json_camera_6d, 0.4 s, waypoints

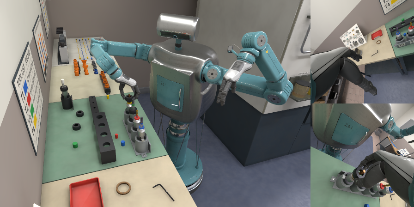R -135 -33 1171, -4 85 52, 100 0 7, 34, tips 15 22 124, 24 71 125, 6 71 125. L 280 -31 881, -4 85 52, 65 -38 66, 96, tips 15 12 123, 21 -106 124, 4 -106 125. Base. Camera 1604, 4 -85 -52
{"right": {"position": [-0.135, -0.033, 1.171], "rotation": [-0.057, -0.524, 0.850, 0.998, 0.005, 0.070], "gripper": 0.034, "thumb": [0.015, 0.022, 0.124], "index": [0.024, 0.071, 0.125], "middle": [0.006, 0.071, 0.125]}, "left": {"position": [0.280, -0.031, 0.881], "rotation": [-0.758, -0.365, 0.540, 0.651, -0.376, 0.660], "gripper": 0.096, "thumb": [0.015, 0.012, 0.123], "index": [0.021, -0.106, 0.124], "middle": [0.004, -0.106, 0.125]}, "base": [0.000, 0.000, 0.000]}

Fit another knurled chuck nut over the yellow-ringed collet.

{"right": {"position": [-0.136, -0.014, 1.183], "rotation": [-0.056, -0.522, 0.851, 0.998, 0.005, 0.069], "gripper": 0.019, "thumb": [0.017, 0.040, 0.120], "index": [0.022, 0.061, 0.123], "middle": [0.006, 0.063, 0.123]}, "left": {"position": [0.280, -0.032, 0.881], "rotation": [-0.758, -0.365, 0.540, 0.651, -0.376, 0.660], "gripper": 0.096, "thumb": [0.015, 0.012, 0.123], "index": [0.021, -0.106, 0.124], "middle": [0.004, -0.106, 0.125]}, "base": [0.000, 0.000, 0.000]}
